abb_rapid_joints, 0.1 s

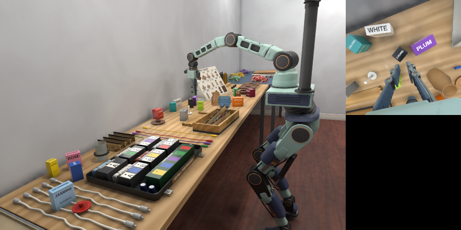R joints 13 62 4 50 -4 68 -10, 690 -137 878, 1 0 -100, -1 -100 0, 24. Torso joints 343. Base. Camera -146 1482 1235, 52 -81 -28, -85 -53 -7
MoveAbsJ [13.3,62.2,4.1,49.6,-4.1,67.8,-9.6], vmax, fine, tool0;
g_MoveTo 24.0;
Set_torso [343.2];
Set_base [0.0,0.0,0.0];

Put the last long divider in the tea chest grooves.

MoveAbsJ [13.3,62.3,4.1,49.5,-4.1,67.9,-9.6], vmax, fine, tool0;
Set_base [1.8,14.9,0.1];
